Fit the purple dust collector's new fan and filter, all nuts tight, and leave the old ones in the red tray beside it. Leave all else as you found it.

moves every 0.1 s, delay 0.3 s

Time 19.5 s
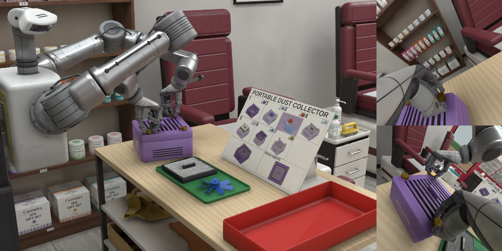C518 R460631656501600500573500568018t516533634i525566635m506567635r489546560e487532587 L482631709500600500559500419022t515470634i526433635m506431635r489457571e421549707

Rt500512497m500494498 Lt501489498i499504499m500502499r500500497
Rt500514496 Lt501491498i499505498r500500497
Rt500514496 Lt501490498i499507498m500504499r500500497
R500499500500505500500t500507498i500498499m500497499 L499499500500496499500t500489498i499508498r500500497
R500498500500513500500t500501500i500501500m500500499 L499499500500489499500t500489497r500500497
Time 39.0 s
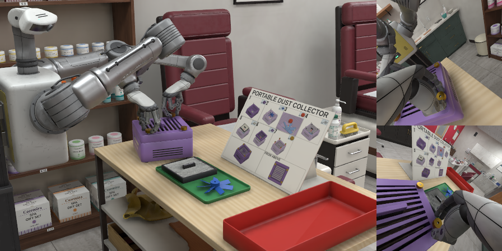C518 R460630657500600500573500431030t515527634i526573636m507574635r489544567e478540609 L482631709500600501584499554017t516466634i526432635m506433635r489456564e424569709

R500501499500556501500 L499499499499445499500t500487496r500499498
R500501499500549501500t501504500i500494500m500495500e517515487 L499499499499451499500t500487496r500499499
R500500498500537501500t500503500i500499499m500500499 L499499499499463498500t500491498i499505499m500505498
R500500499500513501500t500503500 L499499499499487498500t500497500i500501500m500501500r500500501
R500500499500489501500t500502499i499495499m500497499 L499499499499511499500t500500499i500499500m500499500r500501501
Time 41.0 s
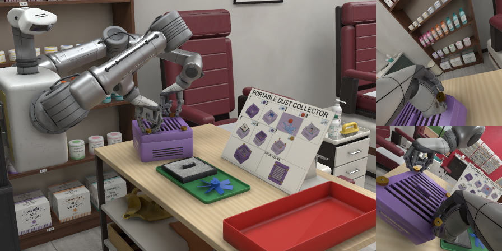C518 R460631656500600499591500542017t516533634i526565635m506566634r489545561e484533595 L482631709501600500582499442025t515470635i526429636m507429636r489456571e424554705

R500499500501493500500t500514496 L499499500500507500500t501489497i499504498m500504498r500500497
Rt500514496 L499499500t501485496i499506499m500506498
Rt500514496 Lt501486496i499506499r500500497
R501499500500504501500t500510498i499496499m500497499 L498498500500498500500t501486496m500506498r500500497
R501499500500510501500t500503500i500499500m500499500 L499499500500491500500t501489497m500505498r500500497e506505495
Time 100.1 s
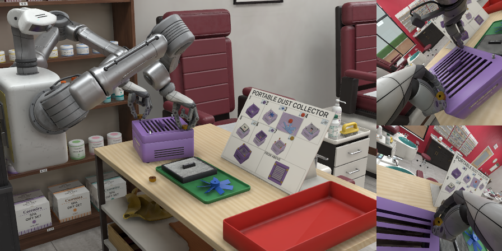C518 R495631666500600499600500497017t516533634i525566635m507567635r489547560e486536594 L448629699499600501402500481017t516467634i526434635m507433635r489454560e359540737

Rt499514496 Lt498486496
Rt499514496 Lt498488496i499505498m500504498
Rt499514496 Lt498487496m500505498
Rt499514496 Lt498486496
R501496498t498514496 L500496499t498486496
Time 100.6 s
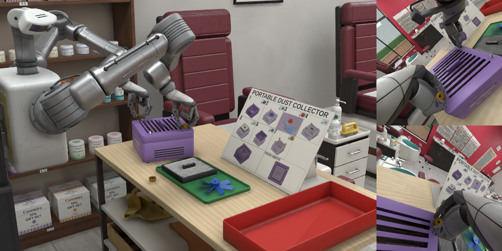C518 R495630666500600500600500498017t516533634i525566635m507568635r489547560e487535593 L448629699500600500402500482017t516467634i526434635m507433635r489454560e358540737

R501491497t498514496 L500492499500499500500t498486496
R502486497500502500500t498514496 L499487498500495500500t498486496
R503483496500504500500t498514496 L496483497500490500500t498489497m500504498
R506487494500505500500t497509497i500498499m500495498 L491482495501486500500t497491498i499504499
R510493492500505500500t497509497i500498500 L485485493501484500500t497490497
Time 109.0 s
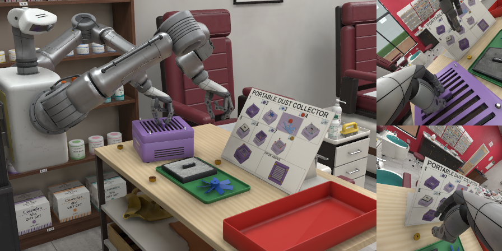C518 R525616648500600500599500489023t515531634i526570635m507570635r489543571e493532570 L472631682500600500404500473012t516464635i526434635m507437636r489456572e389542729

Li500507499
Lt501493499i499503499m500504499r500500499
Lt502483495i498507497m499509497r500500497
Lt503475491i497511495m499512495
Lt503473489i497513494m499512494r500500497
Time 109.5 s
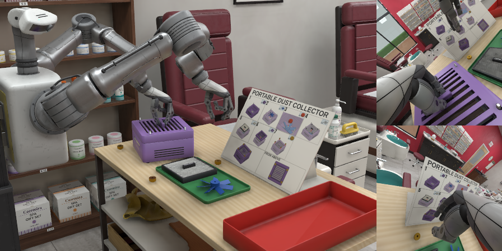C518 R525616648500600500599500489023t515531634i526570635m507570635r489543571e493532570 L472631682500600500404500473011t516466635i527440636m507439635r489456572e390542729

Lt503474489i497514494m499513494r500500497
L499494500t503474490r500500497
L499488499t503474490r500500497
L499478499t503474490i496513495r500500497
L499468499t503474490r500499497
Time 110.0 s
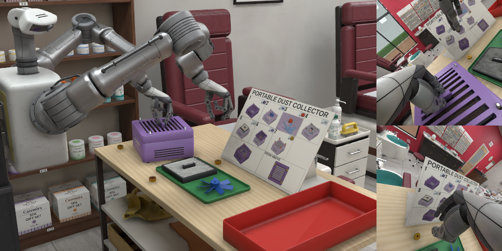C518 R525616648500600500599500489023t515531634i526570635m507570635r489543571e493532570 L472631682500600500404500473006t516463634i526440635m507441635r489456568e390542729

L500463500t503474490r500499497
L502464501500499500500t503474490r500499497
L506468505500498501500t502474490r500499498
L512472509500498501500t502474490
L520476516500497500500t502474490r500498499
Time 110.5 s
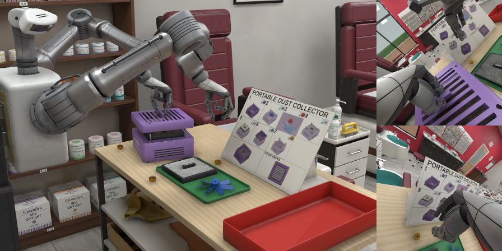C518 R525616648500600500599500489023t515531634i526570635m507570635r489543571e493532570 L472619682500600500404500473006t516463634i525441636m507441635r489456563e385537729

L528479522501497500500t502474490
L534484528501497500500t502474490e516505495
L538489531500496499500t502474490e520509495
R496499501500499500500 L541493533500496499500t502474490e523513495
R490500504500498500500 L541497534500496499500t502474490
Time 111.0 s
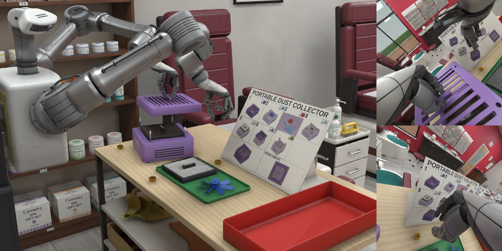C518 R525616648500600500599500489023t515531634i526570635m507570635r489543571e493532570 L481605689499600500405499469006t516463634i525440636m507441635r489453560e385535727

R481502510500496500500 L539503533501496499500t502474490
R473504515500494500500 L537510531501496498500t502474490
R464505520500492500500 L534517528501496498500t502474490
R458506523500490500500 L529524525501496499500t501474490
R455506525500490500500e491500527 L525533521501496499500t501474490m499513493
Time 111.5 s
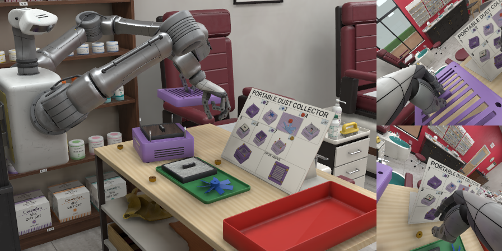C518 R522617651500600500600500493023t515531634i526570635m507570635r489543571e492531572 L503603706498600499407498463006t516463634i525440636m507441635r489453560e397541724

R455506526500490501500e489500528 L521541518501496498500t501474490
R455506526500489501500 L516547514501496499500t501474490
R455507525501489500500 L512550510501496499500t501474490
R455506525501490500500 L509551506501496499500t501474490
R456506524500490501500 L505550503501496499500t501474490
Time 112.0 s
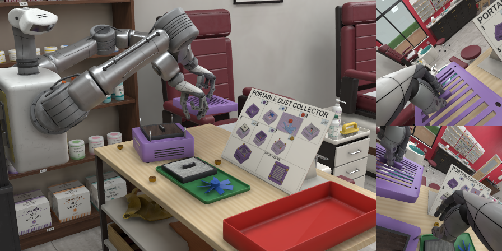C518 R501620664500600500600500510023t515531634i526570635m507570635r489543571e487530584 L519618719499600499410499456006t516463634i525440636m506442635r489453560e410555720

R461506522500491501500 L502543501501497499500t501474490
R468505518501492500500 L500533499t501474490
R477502512501495500500 L499522498500499499500t500474490
R485501507500497500500 L499514497500499499500t500479493i498511496m500510495
R493500502 L499507498t500492498i499504499m500504498
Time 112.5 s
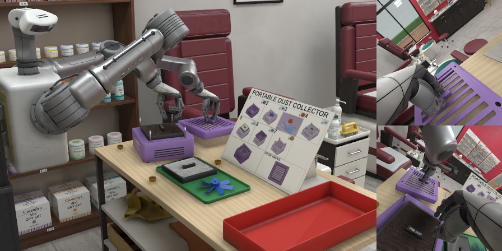C518 R478624678500600499596500528023t515531634i526570635m507570635r489543571e481532599 L524644723499600500413499450006t516463634i525440636m506442635r489453560e417570717

L499502498t500501500i500499500m499500500
Lm499499500
L499500499i500499500m500499500
R499499499 Lt500500499i500499500m500499500
Lt500502500i500497500m500497500
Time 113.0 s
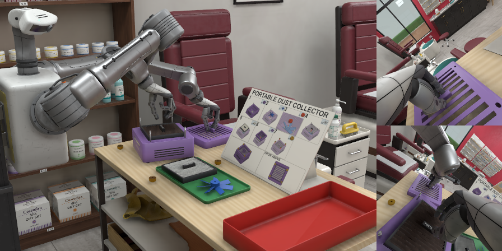C518 R471625682500600500594500533023t515531634i526570635m507570635r489543571e478532604 L524652723500600500414500449008t516465635i525440636m506441635r489453560e418574717

Lt499505500i500493500m500492500r500501503
Lr500501505
Lt500502500m501495500r500501506
R500502499 L499496498t500498500r500501506
R500506499 L499492498t501497500r500501505
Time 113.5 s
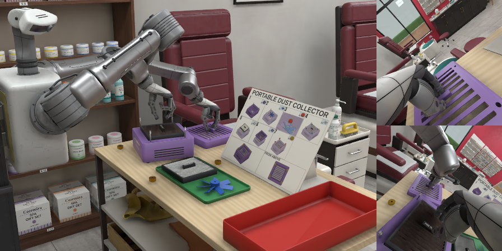C518 R471625682500600500594500533023t515531634i526570635m507570635r489543571e478533604 L524652723500600500414500449015t516468634i525436636m506437635r489453561e418575717

R500513499 L499484498t500499500i500498499m500498500r500502504
R500520499e502512508 L498474498
R500521499t500503500i500497500m500497500e501512509 L494465495501499500500r500501502
R499515499501500500500t501504500i500496500m500495500 L489458492
R499508499i500496500 L485455488500499501500e489468502
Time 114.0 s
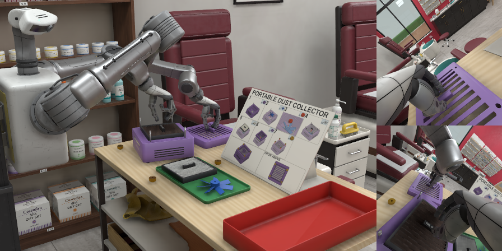C518 R472628682500600500594500533023t515531634i526570635m507570635r489543571e478534605 L524649723500600500414500449020t515468634i525431636m507432635r489456570e418573717

R499503499t501503500i500496500m500495500 L482455486499498501500
R499501499t500503500i500496500m500495500 L481459485
Ri500496500m500495500 L483466487500499501500
Rt500503500i500495500m500495500 L487475490
Rt500498500i500495500m500501500 L492483493
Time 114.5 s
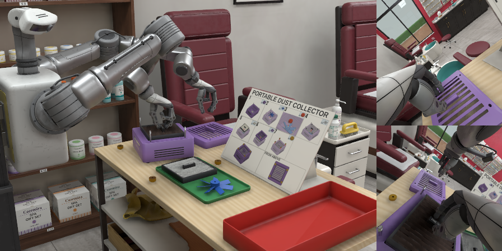C518 R472636682500600500594500533014t516535634i526566635m507565635r489543571e478538608 L518628719501600500415501447023t515469634i525430635m507430635r489457572e412556719

Rt500503499i499499499m500498499 L496490495
R500500498t501512496i499496498m500495497r500500498
Rt502521493i498493497m499491496r500500497
Rt502522493i498491497m499490496r500500497
Rt502520493m499490495r500500497
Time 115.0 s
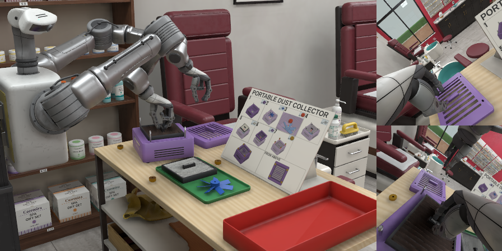C518 R472636683500600500594500533010t516535634i526561636m507561635r489543571e478538608 L512616715500600500415500447023t515469634i525430635m507430635r489457572e407548720

Rt502519493r500500497
Rt502519493r500500497
R500499498t501519493r500500497
Rt501519493r500501497
Rt501519493r500501497 L500499498
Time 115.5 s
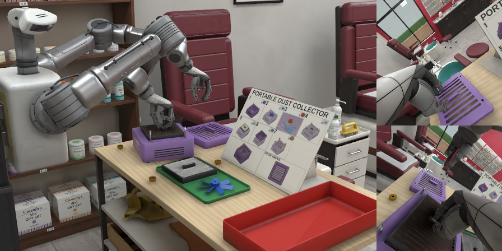C518 R472636682500600500594500533007t517538634i525561635m507560635r489543567e478538608 L512616715500600500415500447023t515469634i525430635m507430635r489457572e407548720

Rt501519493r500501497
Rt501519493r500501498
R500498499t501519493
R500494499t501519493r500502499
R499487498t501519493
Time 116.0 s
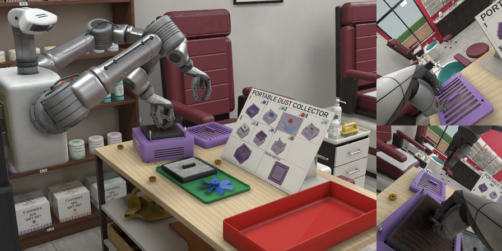C518 R472636682500600500594500533007t516538634i525561635m507560635r489545562e478538607 L512616715500600500415500447023t515469634i525430635m507430635r489457572e407548720

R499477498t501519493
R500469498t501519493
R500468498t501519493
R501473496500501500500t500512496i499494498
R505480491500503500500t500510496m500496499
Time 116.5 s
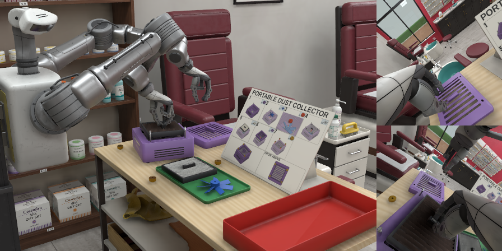C518 R472631682500600500594500533007t517538634i525561635m507560635r489547560e478535606 L512616715500600500415500447023t515469634i525430635m507430635r489457572e407548720

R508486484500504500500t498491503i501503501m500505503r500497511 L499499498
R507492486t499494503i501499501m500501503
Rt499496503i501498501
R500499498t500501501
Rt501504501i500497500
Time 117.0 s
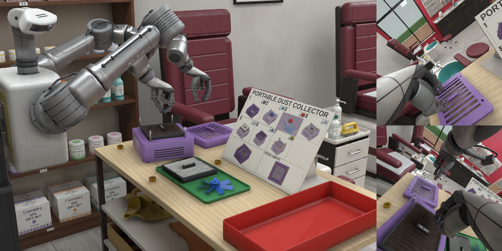C518 R474619679500600501595500530000t518547631i525558634m507554633r489546562e478528599 L512616715500600500415500447023t515469634i525430635m507430635r489457572e407548720

Rt500498500i500504500m500506500
R499498499t499494500i500508500m500509500
R499497499t498490500i500511500m500512501
R499495499t498490500i500511500m500510501
R499496500t499493500
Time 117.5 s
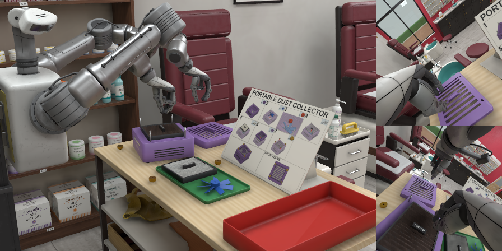C518 R474618677500600500596500529000t517544635i526556636m506556635r489544571e479528597 L512616715500600500415500447023t515469634i525430635m507430635r489457572e407547720

R498501502500499500500
R495508505
R494516508500498500500
R493519509500497500500
R494516507
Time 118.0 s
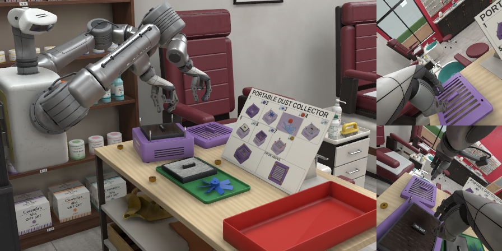C518 R474617678500600500595500530022t515532634i526570635m506570636r489544571e479527598 L512616715500600500415500447023t515469634i525430635m507430635r489457572e407547720

R497510503500499500500
R498504500
hold
hold
hold
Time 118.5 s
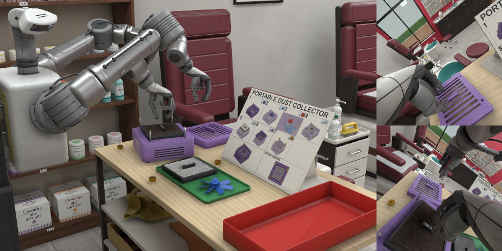C518 R472625682500600500594500533022t515531634i526570635m506570636r489544571e478532604 L512616715500600500415500447023t515469634i525430635m507430635r489457572e407547720

R500503499
R501509499
R501517499
R501522499t500503500i500498500m500497500
R500519499t501506500i500495500m500494500
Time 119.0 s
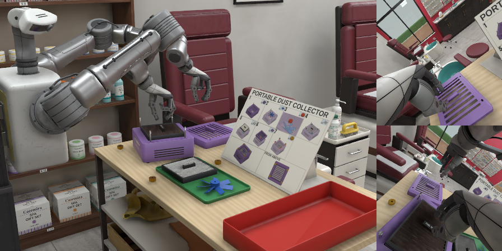C518 R471627682500600500594500533022t515531634i526570635m506570636r489544571e478533604 L512616715500600500415500447023t515469634i525430635m507430635r489457572e407547720

R500512499t501506500
R499505498t501505500i500495500m500494499
R499502498t500499500i500495500m500494500
Rt500499500i500495500m500494500
Ri500494500m500500499
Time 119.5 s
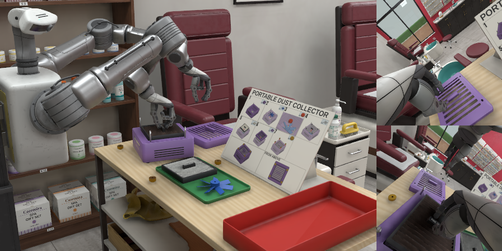C518 R472636682500600500594500533013t516536635i526566635m506564636r489544571e479538607 L512616715500600500415500447023t515469634i525430635m507430635r489457572e407547720

Ri500494500
Rt501505499i499498499m500497499
R499499499t501514496i498495497m500492498r500500498
R499495499t502522493i498492496m500488496r500500497
R499487499t503524492i498490496m499489495r500500497
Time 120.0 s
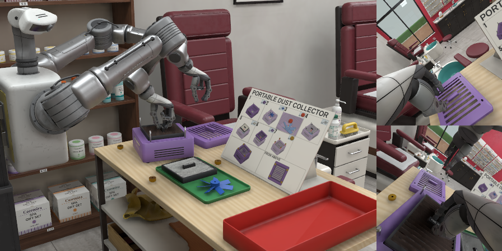C518 R472636682500600500594500533010t516534635i526560636m506562635r489544571e479539607 L512616715500600500415500447023t515469634i525430635m507430635r489457572e407547720

R499477498t502523492r500500497
R500469498t502522492i498490496m499488494r500500497
R500468498t502522492i498489496r500500497
R501472496t502522492r500500497
R504479490500502500500t502522492r500501497
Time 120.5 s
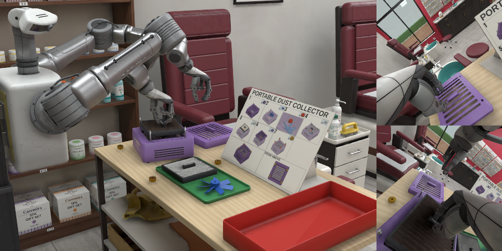C518 R472629682500600500594500533007t516537635i526560635m506559636r489544567e479536606 L512616715500600500415500447023t515469634i525430635m507430635r489457572e407547720

R508484483500505500500t502522492i497490496r500501497e503489485 L499499498
R515488472500507500500t502522492r500501497e507490478 L496500495500501500500
R520491462500508500500t502522492e512491471 L491502491500502500500
R524494455500509500500t502522492r500501498e515493466 L483505485500503500500
R526496452500510500500t502522492e515495464 L475507479500505500500
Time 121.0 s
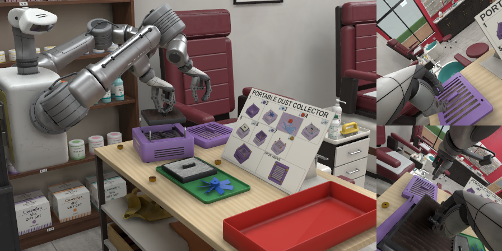C518 R474618677500600500596500529007t516537635i526560635m508559635r489545563e479528599 L512616715500600500415500447023t515469634i525430635m507430635r489457572e407547720

R526499451499511500500t502522492r500501499e514498463 L468510473500507500500
R525500451499511500500t502522492e513499462 L463512469500508500500
R526501451499511500500t502522492e513500461 L461513467500508501500
R526501450499511500500t502522492e512501460 L460512466500508501500
R526502450499511500500t502522492e510503460 L461513466499508501500
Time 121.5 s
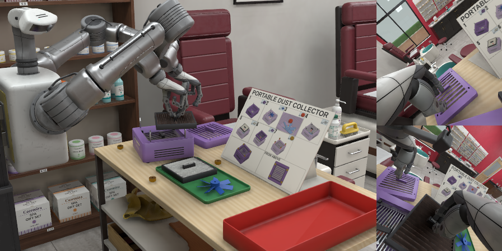C518 R487616653500600501599500511007t516537635i525560635m508559635r489546560e485524580 L500621705501600500411501454023t515469634i525430635m507430635r489457572e400544724

R526503451499510500500t502522492e508505460 L461514468499508501500
R526504452499511500500t502522492e507506460 L465512472500507501500
R526504451500511500500t503522492i498491497m498487494e505507459 L471510476500506501500
R526504451499511499500t503522492e503507459 L480506483499504501500
R526504451499510499500t503522492e501508460 L487504489499502501500
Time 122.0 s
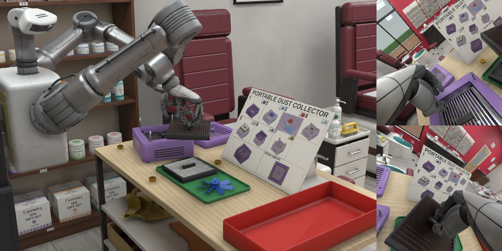C518 R501617627500600501600500492007t516537635i525560635m508559635r489546560e490524557 L479628688501600500405501468023t515469634i525430635m507430635r489457572e391540727

R526504452499510500500t503522492i499490496m497487493e499509460 L493502495500501501500
R525503452500511500500t503522492
R525504452499511500500t503522492
R525504452499510499500t503522492i498491497m500488494
R525504453499510499500t503522492 L499499500
